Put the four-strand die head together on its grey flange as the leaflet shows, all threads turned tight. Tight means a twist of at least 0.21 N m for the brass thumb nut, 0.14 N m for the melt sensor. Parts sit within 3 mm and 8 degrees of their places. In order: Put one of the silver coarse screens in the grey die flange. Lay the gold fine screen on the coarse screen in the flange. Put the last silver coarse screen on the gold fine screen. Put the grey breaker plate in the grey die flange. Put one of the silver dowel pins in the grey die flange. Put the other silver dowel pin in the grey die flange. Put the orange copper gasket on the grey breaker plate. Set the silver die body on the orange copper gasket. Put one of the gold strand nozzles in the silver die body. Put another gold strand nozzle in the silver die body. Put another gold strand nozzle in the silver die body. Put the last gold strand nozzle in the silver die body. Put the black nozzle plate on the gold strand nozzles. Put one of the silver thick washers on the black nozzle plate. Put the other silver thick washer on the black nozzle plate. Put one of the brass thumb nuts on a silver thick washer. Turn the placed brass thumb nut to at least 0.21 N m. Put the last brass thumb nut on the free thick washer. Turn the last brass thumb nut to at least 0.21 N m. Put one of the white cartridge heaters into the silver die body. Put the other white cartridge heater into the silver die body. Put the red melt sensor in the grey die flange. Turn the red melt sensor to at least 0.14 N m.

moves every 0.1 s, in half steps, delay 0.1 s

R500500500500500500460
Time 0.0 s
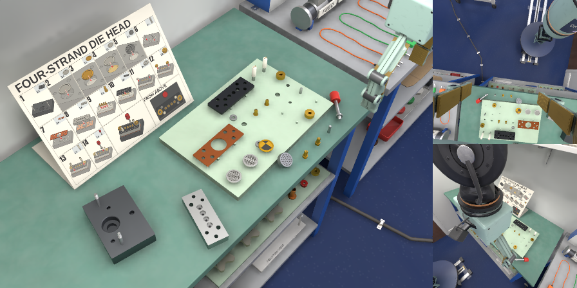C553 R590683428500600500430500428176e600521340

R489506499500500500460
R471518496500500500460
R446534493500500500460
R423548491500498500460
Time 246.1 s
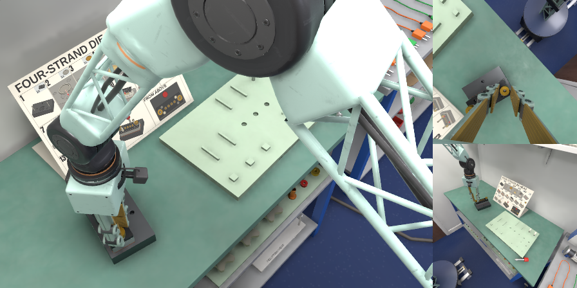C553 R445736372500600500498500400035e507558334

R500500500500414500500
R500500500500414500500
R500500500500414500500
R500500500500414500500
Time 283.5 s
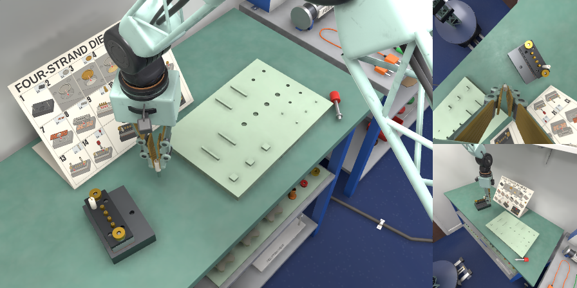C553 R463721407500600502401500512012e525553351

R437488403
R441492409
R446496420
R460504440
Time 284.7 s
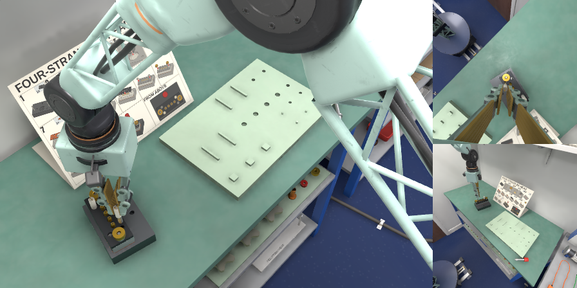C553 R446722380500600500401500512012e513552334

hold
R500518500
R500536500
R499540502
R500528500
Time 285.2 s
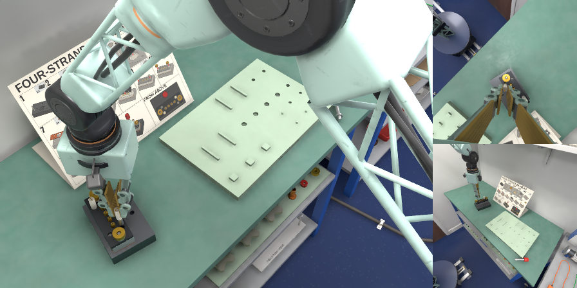C553 R446726380500600500401500512012e512554336

R500520500
R500518500
R500512500
R500508500
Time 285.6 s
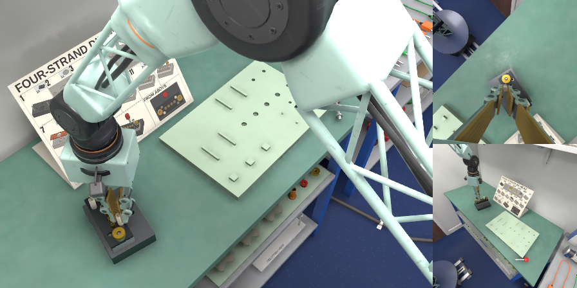C553 R445731380500600500401500512012e510557337

hold
R500502500
hold
hold
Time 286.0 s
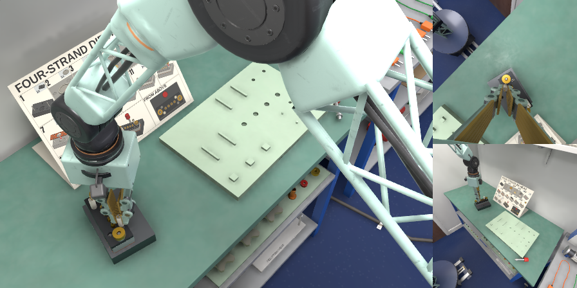C553 R446732380500600500401500512012e509558337

R500508500
R500518500
R500522500
R500516500
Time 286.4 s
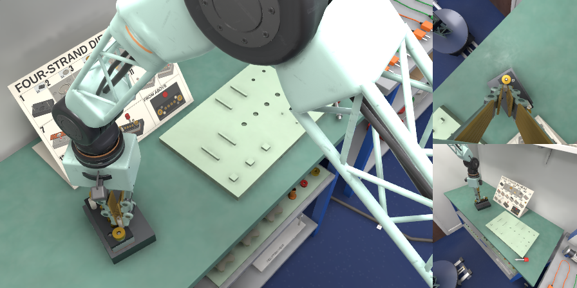C553 R446734380500600500401500512012e508559338

R500508500
R500506500500500500510
R500504500500500500509
hold
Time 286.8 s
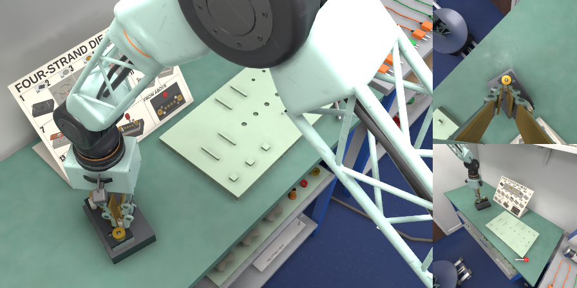C553 R446736380500600500401500512014e507560339

hold
hold
hold
R500478500
R500458500
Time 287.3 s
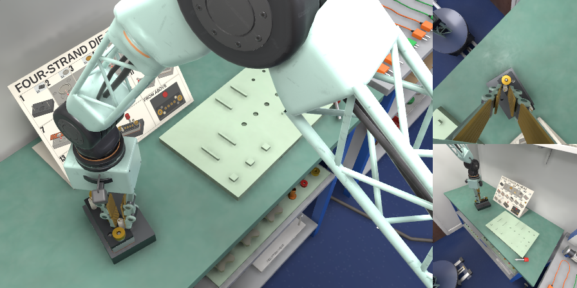C553 R446736380500600500401500512021e507560339

R502444501
R505454504
R519470515498500499500
R539486531496500500500
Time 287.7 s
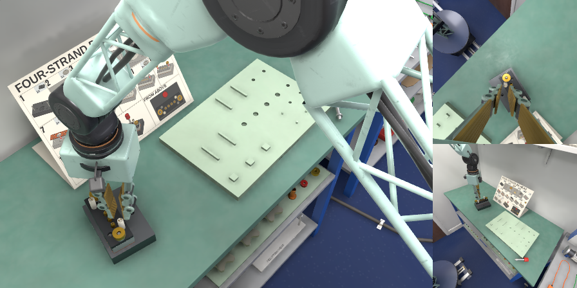C553 R446726381500600500401500512021e512555336

R560500552493500501500
R575506566491498500517
R584508572489498499500
R587510573489498499500
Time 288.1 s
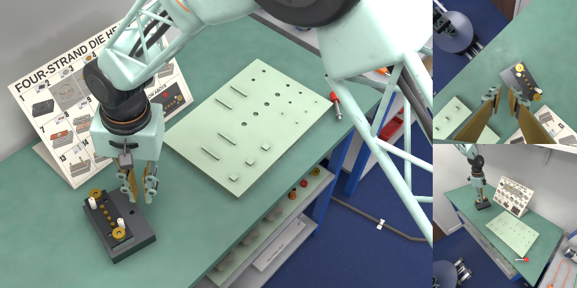C553 R459726392499600496401500511021e519553343

R587510573490498498500
R586510575492498498500
R586512575492500498500
R587510573492500498500
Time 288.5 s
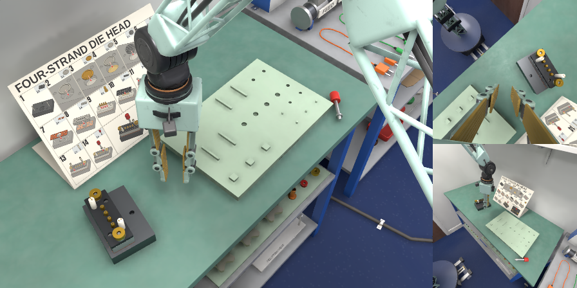C553 R477728407499599488400500509038e529555357

R588510571492498498500
R586510572492498498500
R586510575492498498500
R587512573492498498500
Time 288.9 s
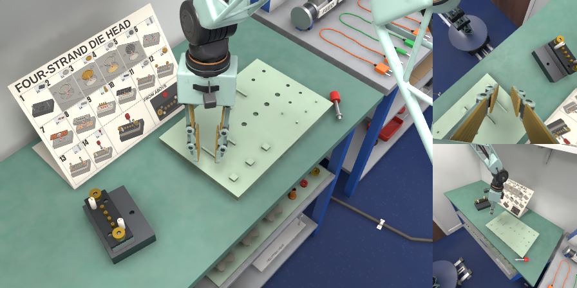C553 R495730422498598481400500509038e539559370

R587510573492498498500
R587510573492498498500
R587512573492498498500
R587512573492498498500
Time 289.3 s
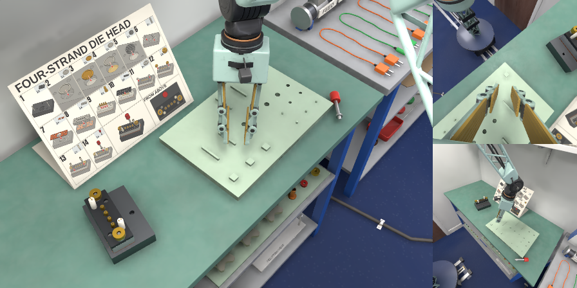C553 R513732437498597474400500507038e550565383

R586510572492498498500
R585512574492498498500
R587512573492498498500
R587512573492498498500
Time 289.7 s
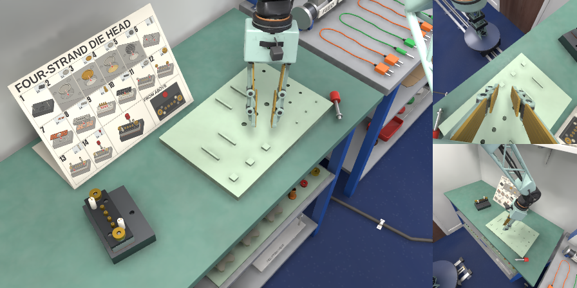C553 R531734452498595468400500506038e561574395

R586512572492498498500
R586510572494498499500
R586512572494498499500
R586512572492498498500
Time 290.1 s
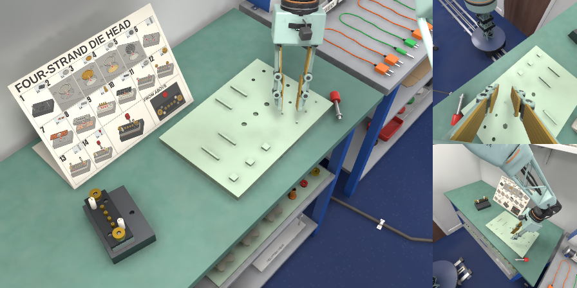C553 R549736467498592461400500505038e572586406

R586514575492498498500
R587512573492498498500
R586512572492498498500
R584514572492498498500
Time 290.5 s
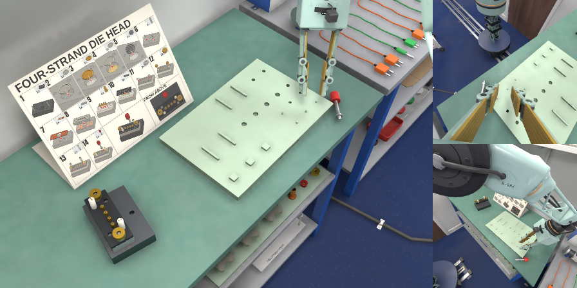C553 R567738482498589455400500503038e583602417

R577516566494498499500
R567518555494498499500
R546522539
R526526525
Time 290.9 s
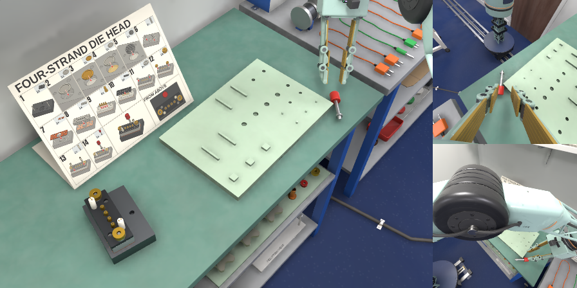C553 R582740495498587450400499502038e593623426

R510518511
R504514506
R500510500
R500506500500500500500
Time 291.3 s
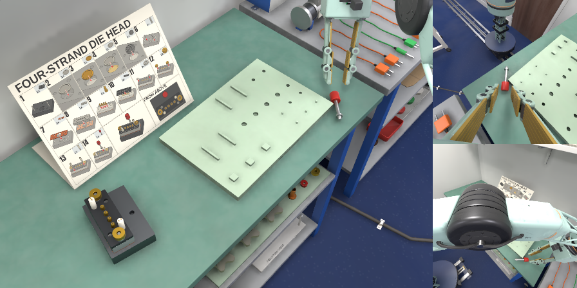C553 R584744497499587450400500502038e595631429

hold
hold
hold
R499496482500498500500
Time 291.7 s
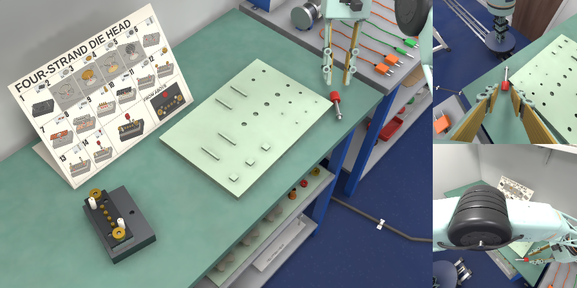C553 R584745497499587450400500502038e595632429

R499496464500496500500
R498506462
R500522471501496498500
R504530478
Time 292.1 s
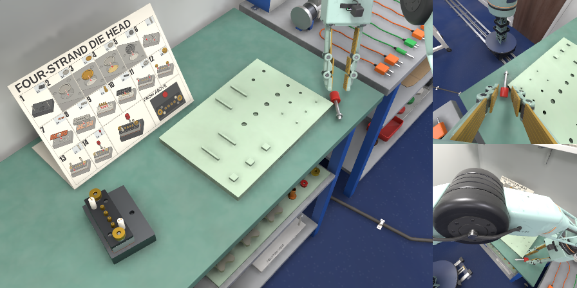C553 R584746491500587450400500500038e594624427

R506524483
R512514492
R519506498
R522500501
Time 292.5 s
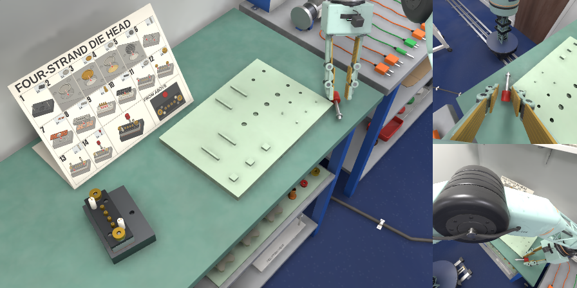C553 R586750488501586450400500499038e594622426

R519502502
R511510509
R504516515
R500520515500500500500
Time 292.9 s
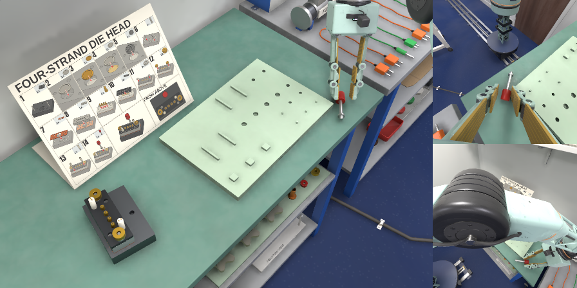C553 R589751489500587450400500499038e597623427

R499518513
R498512508
R499508506
hold
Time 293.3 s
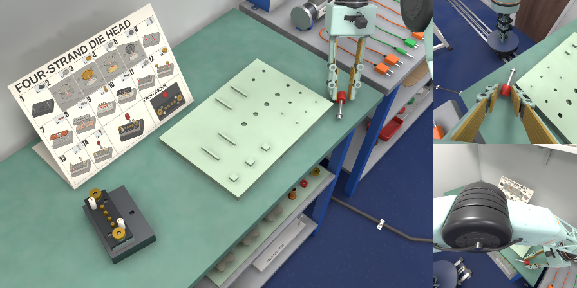C553 R589754492500586450400500499038e597629428

hold
R500500500500500500462
hold
hold
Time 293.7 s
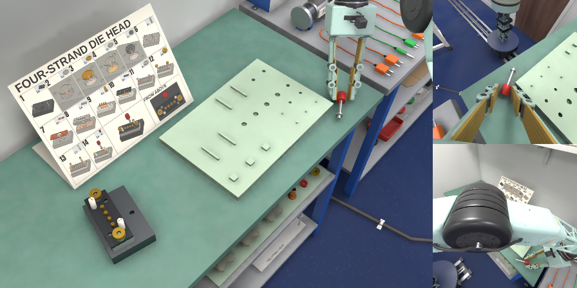C553 R589754492500586450400500499038e597630428

hold
hold
hold
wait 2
R498478499
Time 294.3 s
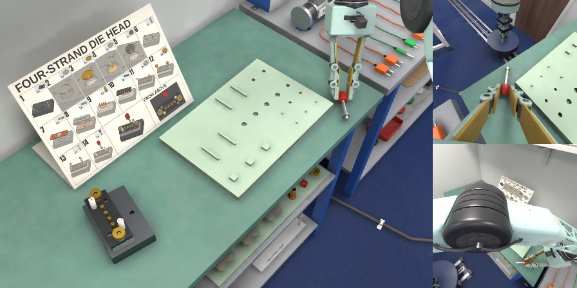C553 R589754492500586450400500499027e597630428

R494456495502500501500
R475430482501494507500
R455424468501488516500
R437434455500480524500
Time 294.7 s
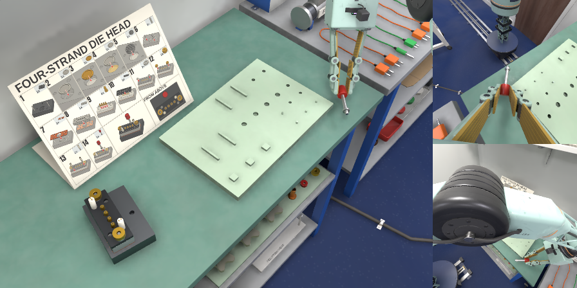C553 R586745490499587451400497497027e596622426

R425450448502476529500
R420468443501476531500
R420474443502476534500
R422482444502476534500
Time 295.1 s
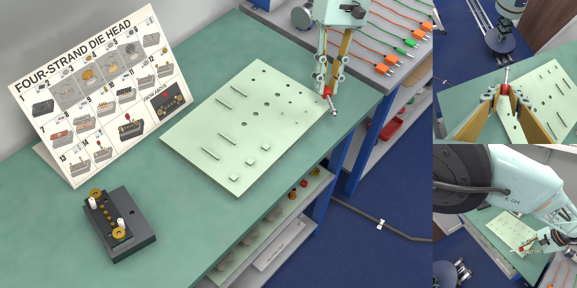C553 R571736479490587452405478480027e592603419

R422486444504476535500
R420488443505476533500
R420488443506476534500
R420488443506476534500
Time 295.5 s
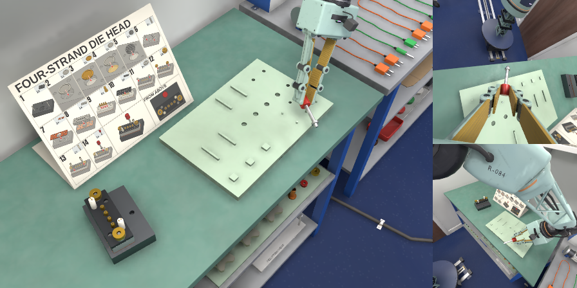C553 R555733467479586453417459462027e587592413

R422488444506476534500
R421488446507476532500
R420488445509476533500
R420488443511476534500
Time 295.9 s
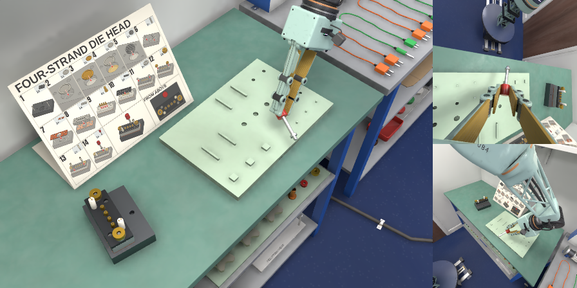C553 R538731456469583454436446446027e582584408

R420488443511478534500
R420488443511478534500
R420488443514478533500
R420490445514478533500
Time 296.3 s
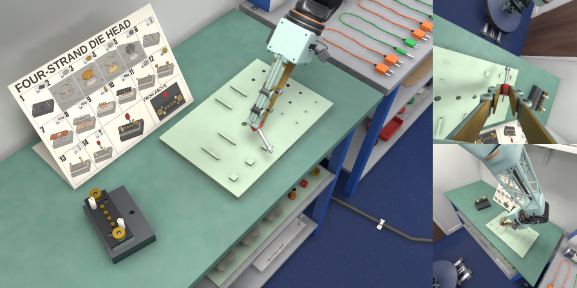C553 R522729444459579455459440432027e577578402

R421488446515478534500
R422490444516478532500
R420488443516480532500
R420488443516480532500
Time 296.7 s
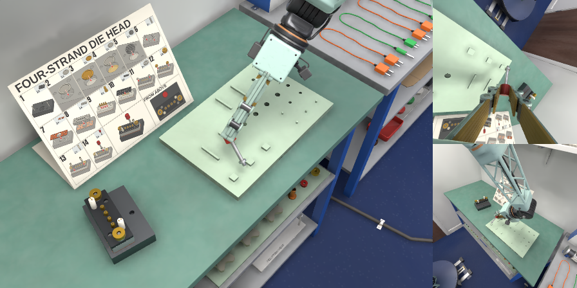C553 R506727433449575457484442420027e571573398

R420488445516480532500
R420490443518480533500
R420490443519480531500
R422490444521482532500
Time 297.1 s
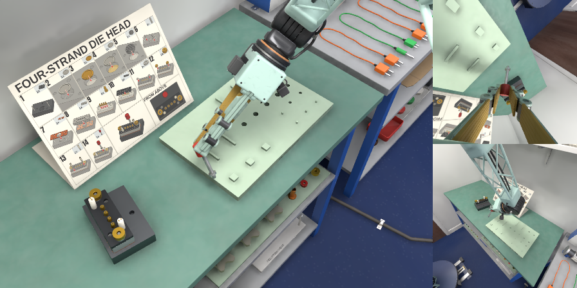C553 R489724421440569458507453412027e564570393

R421488446521482532500
R422488444521482532500
R420488445521482532500
R420490445522484532500
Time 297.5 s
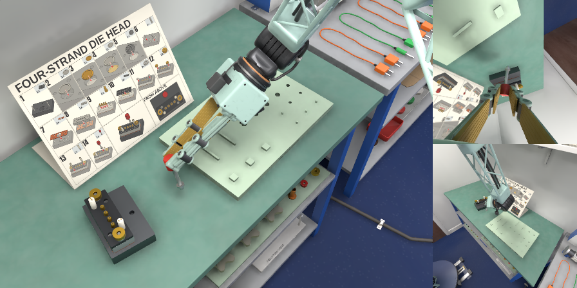C553 R473722409432562460527470408027e556568388

R420494443523484531500
R424502445522486528500
R430512452521488527500
R450520466515492520500
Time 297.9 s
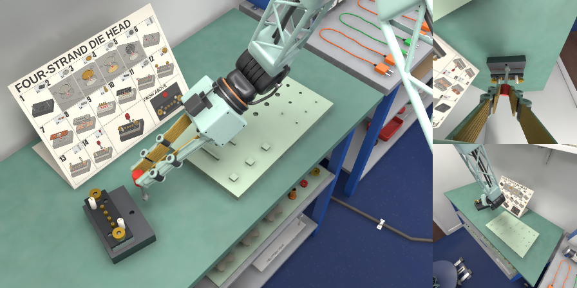C553 R457722398425555462541492409027e547569384

R470524479508496512500
R487522490
R495516497
R498510499
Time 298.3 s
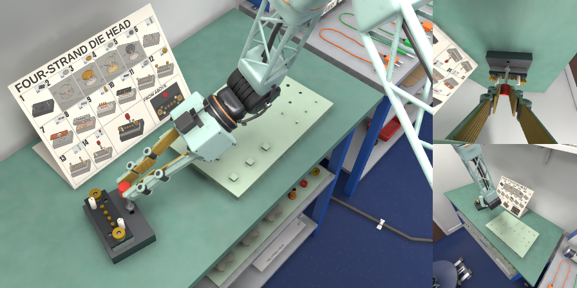C553 R451726394423551462544500410027e541574385

R499506502
hold
hold
hold
R500510500
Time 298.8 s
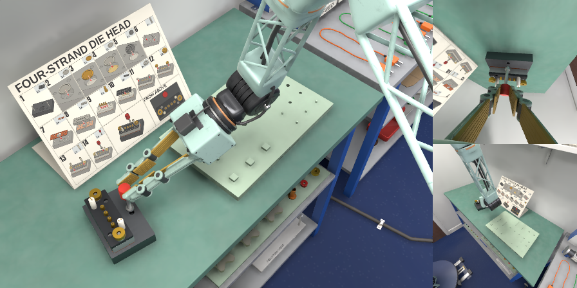C553 R451727394423551462544500410027e540575386

R500518500499500502500
R500520500
R500514500
R500508500
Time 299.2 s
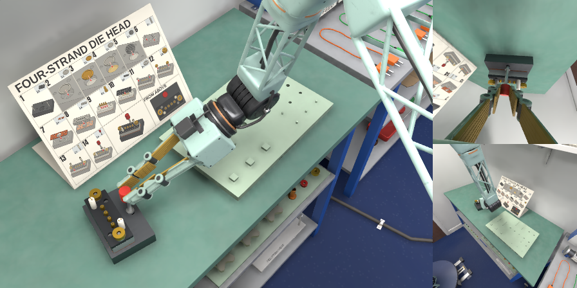C553 R451730394422550462544500410027e540578388

R498508499
hold
hold
R498506499500500500511
hold
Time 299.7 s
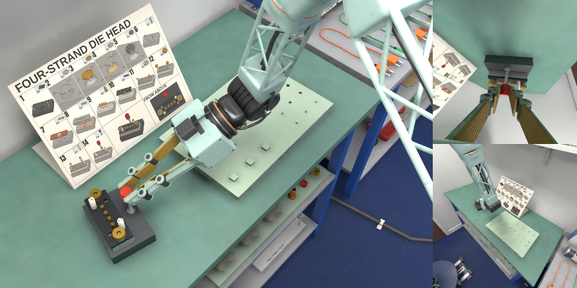C553 R452731394422550462544500410027e540579388

hold
hold
hold
hold
R500498500503500493500
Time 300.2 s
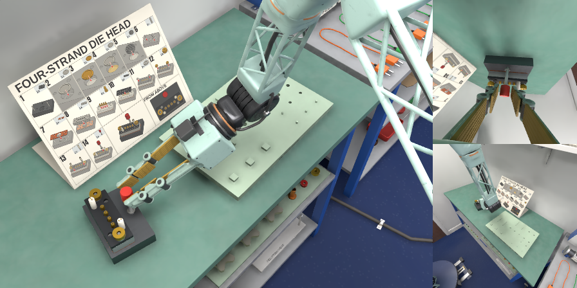C553 R451732394422550462544500410038e539579388

R496498498510500478500
R495496496514500469500
R494496495519500465500
R496498498519500463500
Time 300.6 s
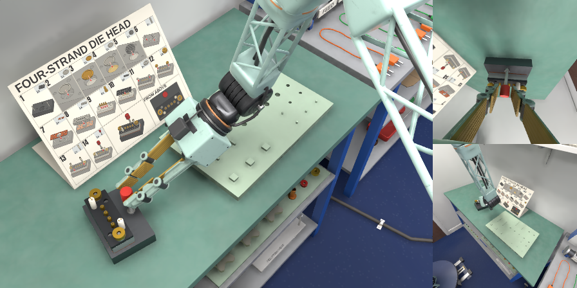C553 R451731394428560465544500410038e538573382

R495498497519500463500
R495498497519500463500
R495498497519500463500
R495496497519500463500
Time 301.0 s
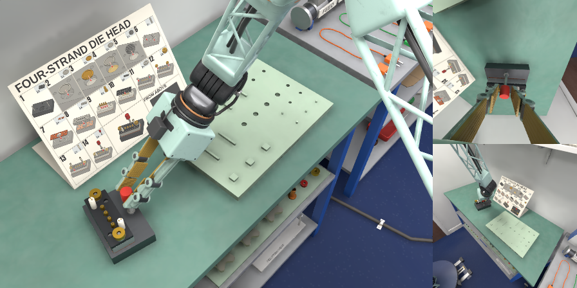C553 R450731393445579473544500410038e533563369

R495496497519500465500
R495496497519500465500
R495498497519500465500
R495498497518500466500
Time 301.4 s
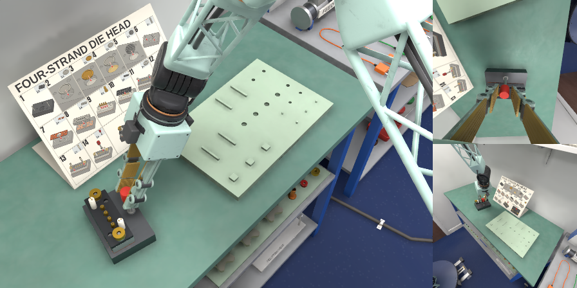C553 R449731393465592482544500410038e526557357

R495498497518500466500
R496496498518500466500
R496498498518500466500
R496498500516502470500
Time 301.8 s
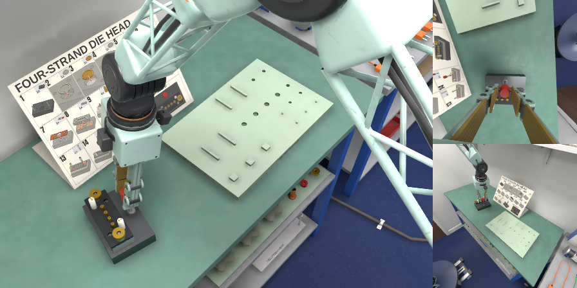C553 R448730392486599492544499410038e518557348

R497500501511502481500
R500500500
hold
R501500498501498498462
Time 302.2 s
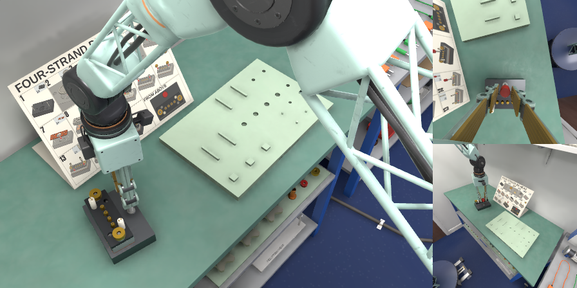C553 R448730393499600500543500410038e512559344

hold
R500500500500500500500
hold
hold
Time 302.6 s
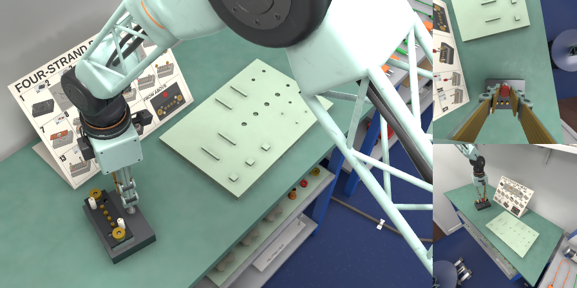C553 R448730392500600500544500410027e512559344

hold
hold
hold
R500500500500534500500
R500500500500568500500
